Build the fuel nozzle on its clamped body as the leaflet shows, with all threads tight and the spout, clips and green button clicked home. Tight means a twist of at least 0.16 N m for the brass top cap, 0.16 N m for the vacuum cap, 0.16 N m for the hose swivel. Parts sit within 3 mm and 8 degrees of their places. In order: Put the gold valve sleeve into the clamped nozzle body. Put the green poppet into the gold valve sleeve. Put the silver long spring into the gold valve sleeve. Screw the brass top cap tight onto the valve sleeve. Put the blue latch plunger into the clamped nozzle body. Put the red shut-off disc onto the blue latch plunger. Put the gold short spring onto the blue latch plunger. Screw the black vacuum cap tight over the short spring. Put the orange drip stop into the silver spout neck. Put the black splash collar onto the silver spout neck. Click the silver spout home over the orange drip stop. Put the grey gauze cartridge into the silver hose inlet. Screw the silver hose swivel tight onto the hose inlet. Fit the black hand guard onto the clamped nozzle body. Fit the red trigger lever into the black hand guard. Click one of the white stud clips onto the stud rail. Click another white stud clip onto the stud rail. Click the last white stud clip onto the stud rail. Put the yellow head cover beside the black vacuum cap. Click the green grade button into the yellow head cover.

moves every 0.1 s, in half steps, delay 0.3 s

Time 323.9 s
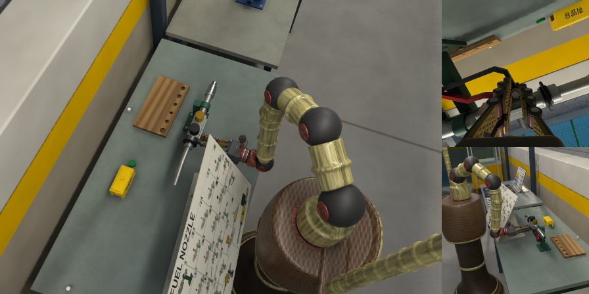C563 R511857438405501532470467411013e571753430

R500496497
R508496494
R508496494
hold
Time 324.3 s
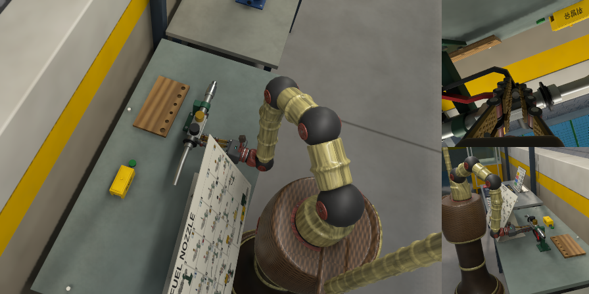C563 R511857438405501531470468410013e572753430

hold
R509496493
hold
hold
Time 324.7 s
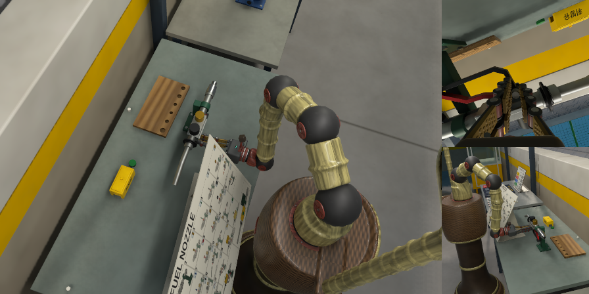C563 R511857438405502531471468410013e573752430

hold
R512496493
hold
hold
R506496495
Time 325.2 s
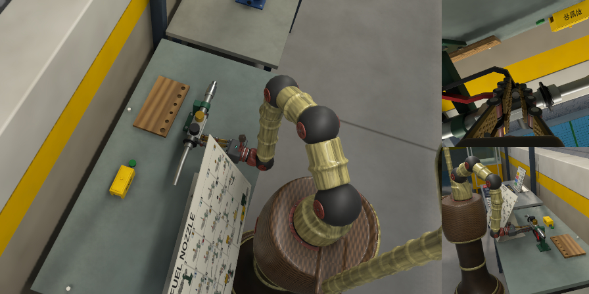C563 R511857438405502530471468410013e574752430

R502496496500500500510
R500496497500500500505
hold
hold
hold
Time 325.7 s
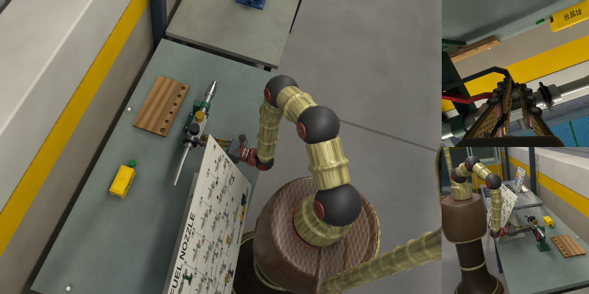C563 R511857438405502530471468410013e573752430

hold
R503496498
R511496494
R523494490
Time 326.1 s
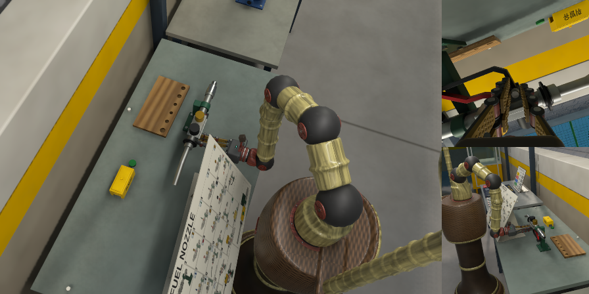C563 R511857438405502530471468410018e573752430

R537484489505496496500
R546466494512488493510
R546430507522472486500
R539400518530458479500
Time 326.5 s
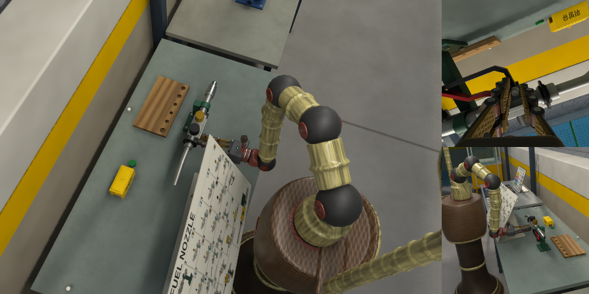C563 R515856437405503530471469410018e577751431

R532374528540448476500
R525374526544442476500
R505392506546438474500
R480424478546438474500
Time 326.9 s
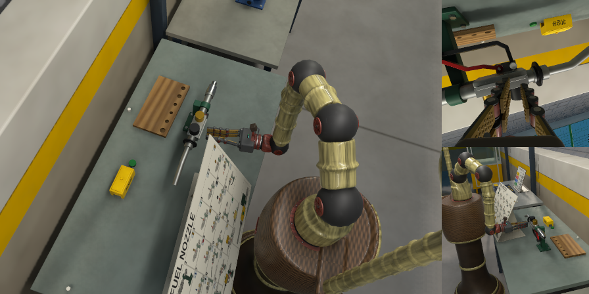C563 R523839440401510507492489401023e592728433

R445462442545438473500
R418492414546436472500
R405508397545434473500
R405512394542432475500
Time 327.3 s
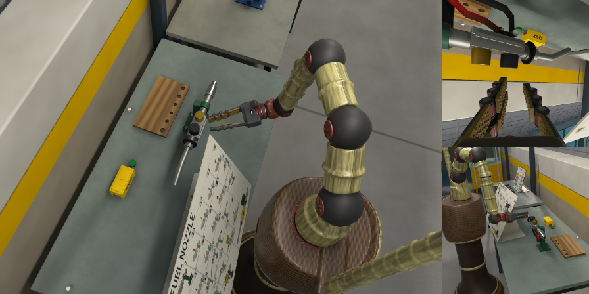C563 R520824437409530473533518408028e589703426

R408510394538430478500
R409510396535428483500
R409512396529426485500
R407512397526426488500
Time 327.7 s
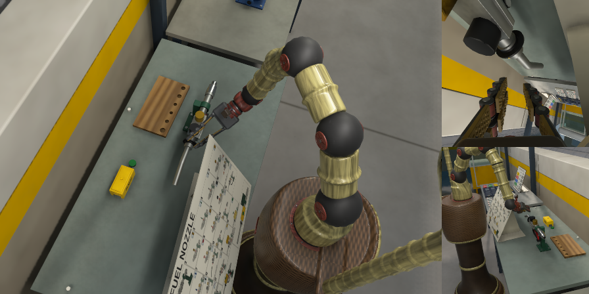C563 R501827416435556448575532442028e566692413

R407512397529430495500
R407512397534434501500
R409512399540440512500
R407510400545446518500
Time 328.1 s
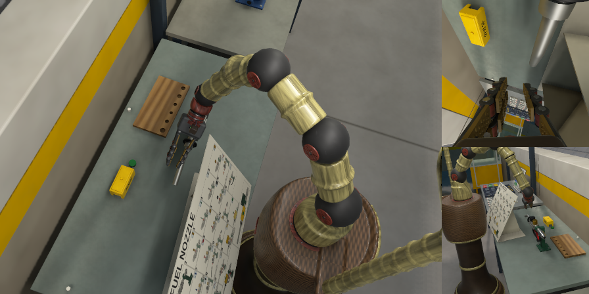C563 R482830396471572437594532493028e543692399

R409510399546446520500
R407510400545444518500
R405512401544442514500
R404514402541440511500
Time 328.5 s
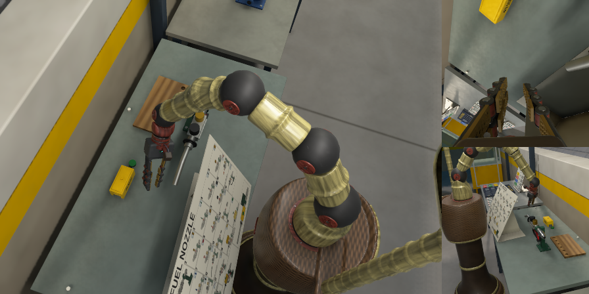C563 R466833378485585449586536535028e532690384

R402512404540440509500
R408516404538440506500
R414524405532448505500
R421536405523456507500
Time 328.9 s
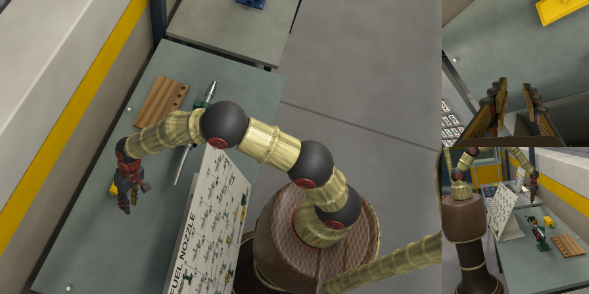C563 R444837356494597475555524580028e518692357

R426548405514466512500
R429556406508472514500
R432562406507476515500
R431564404507476515500
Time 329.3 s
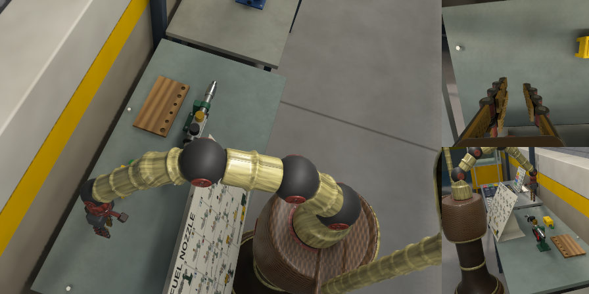C563 R427844335495600491524510597028e508703339

R431564404507476515500
R431564404507476515500
R433564408507478515500
R435560414507480515500
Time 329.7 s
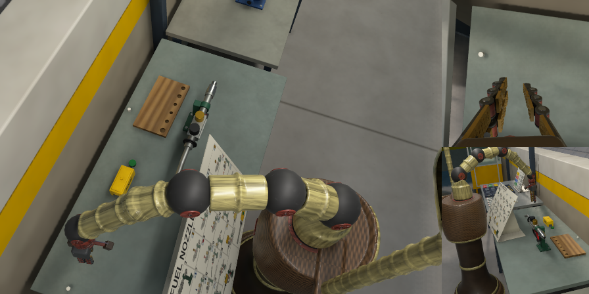C563 R414855317489599495508506599028e503714329

R450558435504484512500
R464550457502488509500
R482536484
R493520498
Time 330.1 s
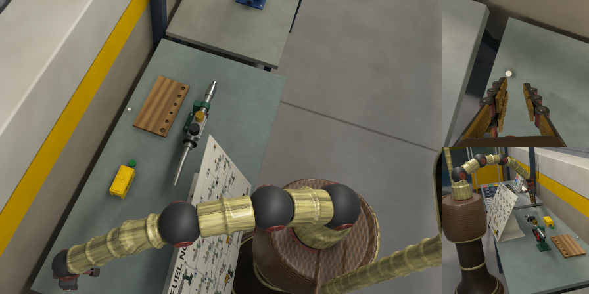C563 R400869298481598498492501600028e498735317

R502508506
R505500506
R504496505501500502500
hold
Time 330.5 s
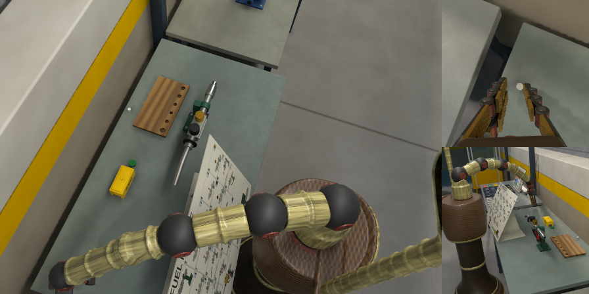C563 R396876293478598498488500599028e497748313

hold
R504496502
hold
hold
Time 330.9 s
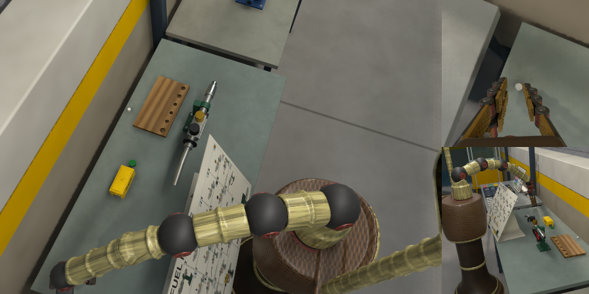C563 R396877294478597498488499599028e497748313

R505494506
R506494508
hold
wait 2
R501502502
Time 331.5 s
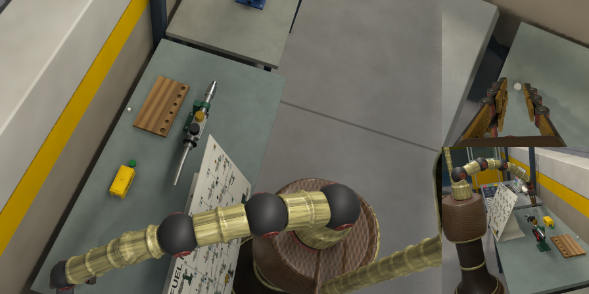C563 R396876295478597498488499599028e497748314

R498508504
R496520505498500501500
R494524505
R497520502
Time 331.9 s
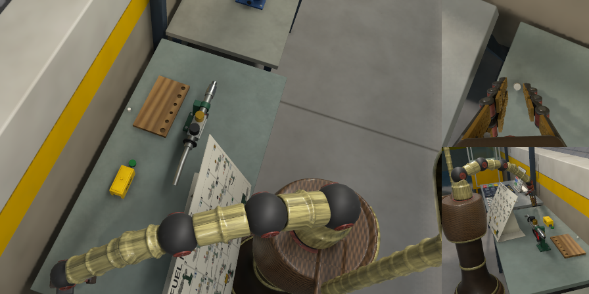C563 R396877295478597498488499599028e497748314

R498510501
R503502500
hold
hold
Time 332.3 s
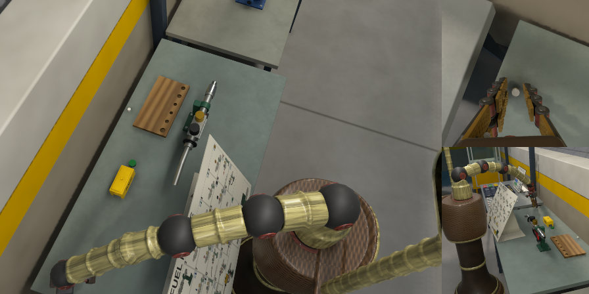C563 R394882295478597497488500599028e497756314

R504494502500500500479
hold
hold
hold
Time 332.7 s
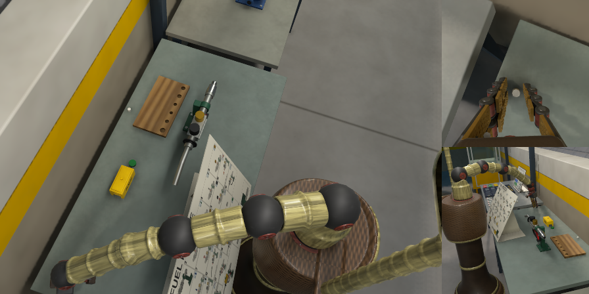C563 R394883295478597497488500599028e497756314

hold
hold
hold
hold
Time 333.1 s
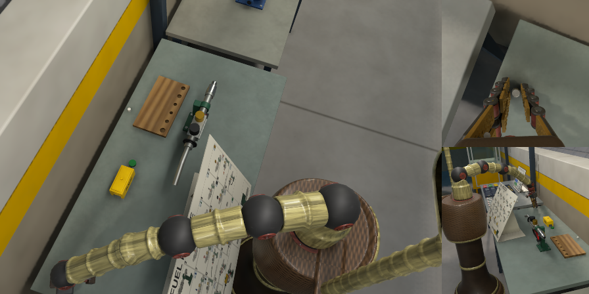C563 R394883295478597498488500599014e497756314

hold
hold
hold
hold
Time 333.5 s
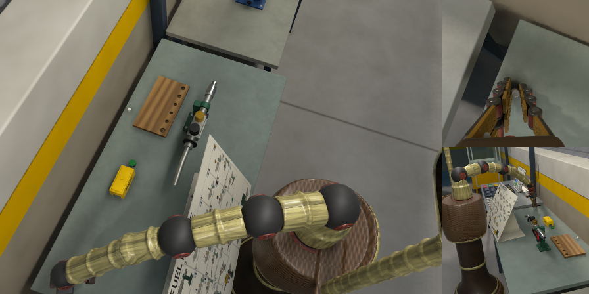C563 R394883295478597498488500599013e497756314

R504484502
R506474505497502500500
R516454521492510499500
R530446542486518495500
